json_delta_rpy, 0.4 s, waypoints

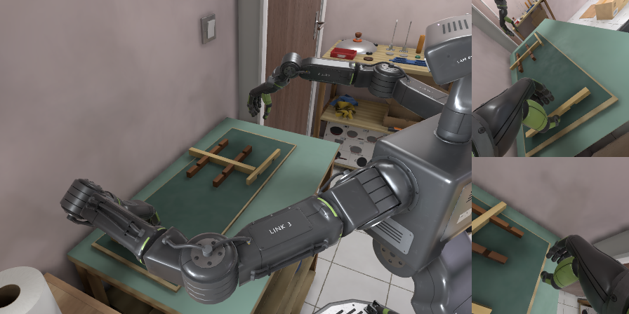R 665 12 118, -2 1 -100, 92 39 -1, 30, tips 16 25 124, 21 70 125, 4 70 125, -12 70 122, -27 72 110. L 362 568 64, -1 0 -100, -39 92 1, 33, tips 15 -23 124, 20 -71 126, 4 -71 125, -12 -71 121, -27 -72 110. Base. Camera -265 699 703, 70 -44 -56, -54 -84 -1

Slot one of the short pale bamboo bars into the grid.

{"right": {"position": {"x": -0.2, "y": 0.1, "z": 0.2}, "thumb": {"thumb_x": -0.1, "thumb_y": 0.1, "thumb_z": 0.0}, "index": {"index_x": -0.1, "index_y": 0.6, "index_z": 0.1}, "middle": {"middle_x": 0.0, "middle_y": 0.1, "middle_z": 0.0}, "ring": {"ring_x": 0.0, "ring_y": 0.1, "ring_z": 0.0}, "little": {"little_x": 0.1, "little_y": 0.2, "little_z": 0.0}}, "left": {"position": {"x": 0.3, "y": 1.6, "z": -33.7}, "rotation": {"roll": 0.1, "pitch": -0.2, "yaw": 0.0}, "thumb": {"thumb_x": -0.1, "thumb_y": 0.4, "thumb_z": 0.0}, "index": {"index_x": 0.0, "index_y": -0.5, "index_z": 0.0}, "middle": {"middle_x": 0.1, "middle_y": -0.6, "middle_z": 0.0}, "little": {"little_x": 0.0, "little_y": -0.2, "little_z": 0.0}}, "base": {"forward": -0.1, "left": 0.0, "turn_left": 0.0}}
